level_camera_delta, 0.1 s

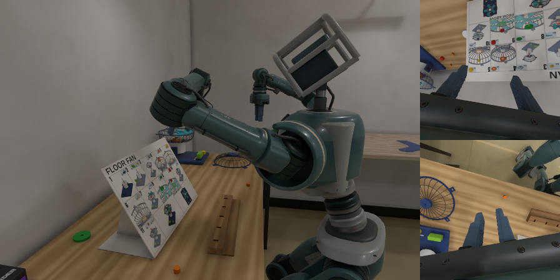R 240 185 1233, 1 100 -1, 29 -1 -96, 22. L -114 178 922, -38 87 33, -65 1 -76, 76. Base. Camera 507, 0 23 97, 100 0 0

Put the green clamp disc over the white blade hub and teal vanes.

R500500500 L490501494495451492500 B500500500
